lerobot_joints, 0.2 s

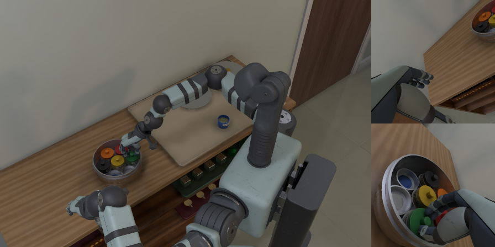R joints 96 23 78 91 48 15 -59, 560 -13 58, 0 0 -100, 83 56 0, 19, tips 13 23 104, 20 55 105, 6 55 105, -8 34 53. L joints 165 77 47 123 79 -5 -49, 421 350 240, -1 0 -100, -100 6 1, 81, tips 13 10 103, 18 -89 104, 3 -89 105, -11 -90 102. Torso joints 730. Base. Camera -144 723 1310, 36 -58 -73, -85 -53 0
{"right_j1.pos": 95.5, "right_j2.pos": 23.0, "right_j3.pos": 77.7, "right_j4.pos": 90.7, "right_j5.pos": 48.4, "right_j6.pos": 15.2, "right_j7.pos": -58.9, "right_grip.pos": 24, "right_thumb_x.pos": 12.6, "right_thumb_y.pos": 23.0, "right_thumb_z.pos": 104.3, "right_index_x.pos": 20.0, "right_index_y.pos": 54.9, "right_index_z.pos": 105.3, "right_middle_x.pos": 5.5, "right_middle_y.pos": 54.7, "right_middle_z.pos": 105.0, "right_ring_x.pos": -8.3, "right_ring_y.pos": 33.6, "right_ring_z.pos": 52.6, "left_j1.pos": 164.6, "left_j2.pos": 76.5, "left_j3.pos": 47.2, "left_j4.pos": 123.5, "left_j5.pos": 79.3, "left_j6.pos": -5.2, "left_j7.pos": -48.8, "left_grip.pos": 100, "left_thumb_x.pos": 12.6, "left_thumb_y.pos": 10.3, "left_thumb_z.pos": 103.3, "left_index_x.pos": 17.7, "left_index_y.pos": -89.0, "left_index_z.pos": 104.3, "left_middle_x.pos": 3.4, "left_middle_y.pos": -89.5, "left_middle_z.pos": 105.3, "left_ring_x.pos": -10.6, "left_ring_y.pos": -90.1, "left_ring_z.pos": 102.1, "t1.pos": 730.3, "forward.pos": 0.0, "left.pos": 0.0, "turn_left.pos": 0.0}

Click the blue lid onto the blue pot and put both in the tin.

{"right_j1.pos": 96.2, "right_j2.pos": 23.3, "right_j3.pos": 80.1, "right_j4.pos": 91.1, "right_j5.pos": 51.2, "right_j6.pos": 14.9, "right_j7.pos": -58.4, "right_grip.pos": 25, "right_thumb_x.pos": 12.7, "right_thumb_y.pos": 22.0, "right_thumb_z.pos": 104.2, "right_index_x.pos": 20.0, "right_index_y.pos": 57.1, "right_index_z.pos": 105.3, "right_middle_x.pos": 5.5, "right_middle_y.pos": 56.8, "right_middle_z.pos": 105.0, "right_ring_x.pos": -8.3, "right_ring_y.pos": 33.5, "right_ring_z.pos": 54.4, "left_j1.pos": 164.7, "left_j2.pos": 76.5, "left_j3.pos": 47.2, "left_j4.pos": 123.5, "left_j5.pos": 79.3, "left_j6.pos": -5.2, "left_j7.pos": -48.7, "left_grip.pos": 100, "left_thumb_x.pos": 12.6, "left_thumb_y.pos": 10.3, "left_thumb_z.pos": 103.3, "left_index_x.pos": 17.8, "left_index_y.pos": -89.0, "left_index_z.pos": 104.3, "left_middle_x.pos": 3.4, "left_middle_y.pos": -89.5, "left_middle_z.pos": 105.3, "left_ring_x.pos": -10.6, "left_ring_y.pos": -90.1, "left_ring_z.pos": 102.1, "t1.pos": 730.2, "forward.pos": 0.0, "left.pos": 0.0, "turn_left.pos": 0.0}
